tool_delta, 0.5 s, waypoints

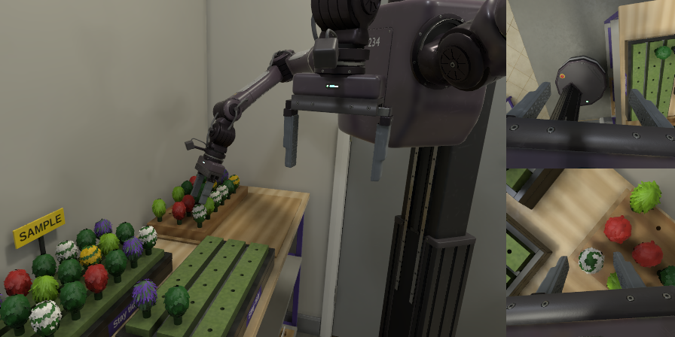R -162 399 1060, -34 92 -18, -48 0 88, 62. L 111 129 478, 0 100 0, -88 0 48, 110. Base. Camera 546, 1 28 96, 100 -2 0

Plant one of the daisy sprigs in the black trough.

R477499558 L500500500 B500500500
